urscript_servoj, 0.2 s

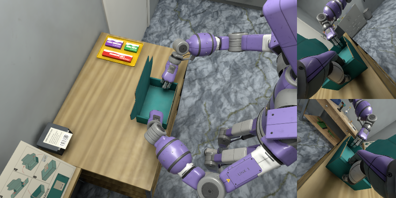R joints 49 33 -38 85 77 -66 -71, 497 -110 899, 24 8 -97, 1 100 9, 5, tips 15 37 123, 23 57 124, 6 57 126, -10 43 55. L joints 57 42 -55 86 87 -54 -67, 495 121 899, 23 -7 -97, -6 100 -8, 4, tips 15 -38 124, 23 -57 125, 6 -58 125, -10 -43 55. Torso joints 509. Base. Camera 375 555 1994, 15 -45 -88, -96 -29 -2
servoj([0.8466, 0.5713, -0.6560, 1.4789, 1.3520, -1.1580, -1.2459]) # right
rq_move(242) # right
set_thumb([0.015, 0.037, 0.123]) # right
set_index([0.023, 0.057, 0.124]) # right
set_middle([0.006, 0.057, 0.126]) # right
set_ring([-0.010, 0.043, 0.055]) # right
servoj([0.9964, 0.7245, -0.9581, 1.5035, 1.5212, -0.9509, -1.1648]) # left
rq_move(243) # left
set_thumb([0.015, -0.038, 0.124]) # left
set_index([0.023, -0.057, 0.125]) # left
set_middle([0.006, -0.058, 0.125]) # left
set_ring([-0.010, -0.043, 0.055]) # left
set_torso([0.509])
set_base([0.000, 0.000, 0.0000])

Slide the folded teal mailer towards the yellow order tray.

servoj([0.8546, 0.5619, -0.6575, 1.4523, 1.3567, -1.1593, -1.2593]) # right
rq_move(255) # right
set_thumb([0.016, 0.047, 0.119]) # right
set_index([0.022, 0.053, 0.123]) # right
set_middle([0.006, 0.049, 0.123]) # right
servoj([1.0014, 0.7095, -0.9598, 1.4750, 1.5256, -0.9557, -1.1772]) # left
rq_move(254) # left
set_thumb([0.017, -0.056, 0.117]) # left
set_index([0.022, -0.047, 0.122]) # left
set_middle([0.006, -0.051, 0.122]) # left
set_ring([-0.010, -0.043, 0.056]) # left
set_base([0.027, -0.004, 0.0001])
